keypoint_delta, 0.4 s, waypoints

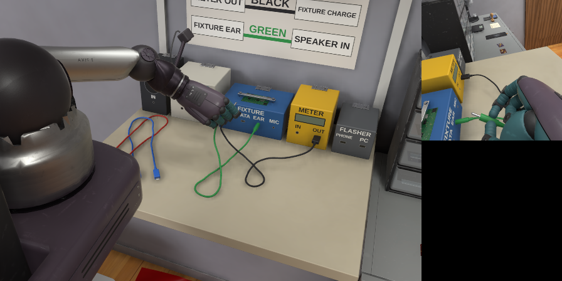R 51 482 841, 52 71 48, 68 0 -74, 0, tips 18 35 106, 19 54 108, 6 45 63, -10 42 56, -22 41 51. Base. Camera 579, 1 55 83, 100 -1 0

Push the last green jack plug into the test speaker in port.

R368511575438535488445535496t500506497i501492495m500500500r500500500l501500500 B500500500
